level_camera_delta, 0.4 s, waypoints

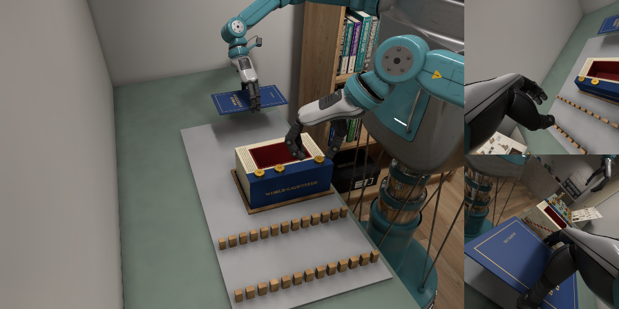R 24 626 1040, 0 100 -2, 27 -2 -96, 96, tips 16 -21 118, 21 113 120, 4 113 122. L 132 437 527, 0 100 0, 99 0 -16, 35, tips 16 -22 124, 24 -72 126, 7 -72 125. Base. Camera 748, -3 64 77, 100 5 0

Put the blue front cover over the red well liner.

R512456454500500500500t500506502i500491503m500495501 L500500500500500500501t500500500i500500500m500500500 B500500500
